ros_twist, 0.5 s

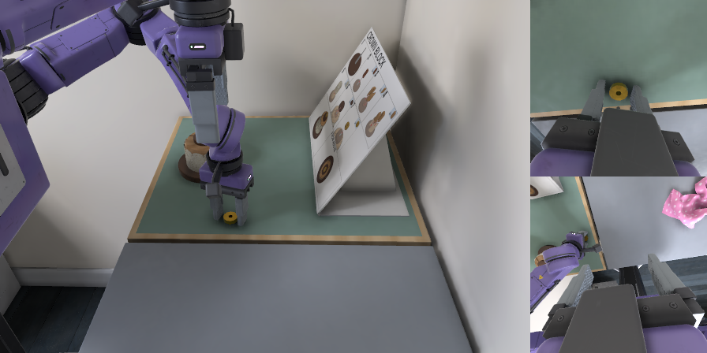R 489 17 343, 0 0 -100, 0 -100 0, 94. L 471 182 17, -1 0 -100, 95 -32 0, 44. Base. Camera 582 -494 614, -4 80 -59, 100 3 -3

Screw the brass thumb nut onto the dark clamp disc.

right_twist: {linear: {x: 0.000, y: 0.000, z: 0.000}, angular: {x: 0.00, y: 0.00, z: 0.00}}
right_gripper: {position: 0.094}
left_twist: {linear: {x: 0.000, y: 0.000, z: 0.000}, angular: {x: 0.01, y: -0.01, z: 0.00}}
left_gripper: {position: 0.016}
cmd_vel: {linear: {x: 0.000, y: 0.000}, angular: {z: 0.000}}
